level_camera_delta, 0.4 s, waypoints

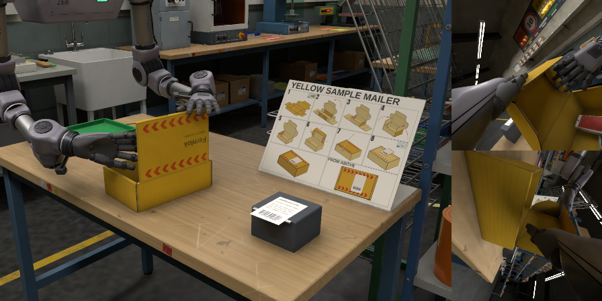R -254 423 1037, 59 31 -74, 80 -11 59, 29, tips 56 104 74, 30 141 100, 5 154 101, -20 146 96, -44 122 85. L -82 381 1220, -2 80 -59, -5 59 80, 29, tips 57 -104 74, 30 -143 96, 5 -153 102, -20 -145 97, -44 -122 86. Base. Camera 1342, 0 33 94, 100 0 0

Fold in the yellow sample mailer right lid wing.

R478503531512502503501i500503496m500499502r500500501l500500500 L498515503505500501485t499500500i498515514m500501501r501504504l500500500
